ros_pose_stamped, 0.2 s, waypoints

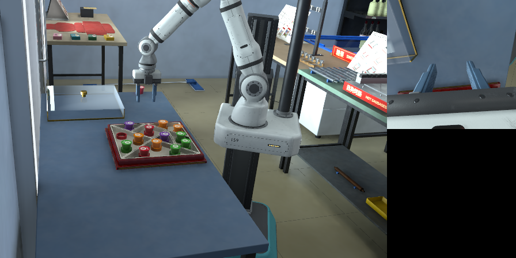R 87 -434 869, 0 0 -100, -42 91 0, 54. Base. Camera 1694 -28 1478, -91 -11 -40, -16 98 9
pose: {position: {x: 0.0867, y: -0.4340, z: 0.8692}, orientation: {x: -0.217, y: 0.976, z: 0.002, w: 0.002}}
gripper: {position: 0.0537}
base: {forward: 0.0000, left: 0.0000, turn_left: 0.000}

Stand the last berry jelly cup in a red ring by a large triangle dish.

pose: {position: {x: 0.0342, y: -0.4523, z: 0.8661}, orientation: {x: -0.220, y: 0.976, z: 0.003, w: -0.002}}
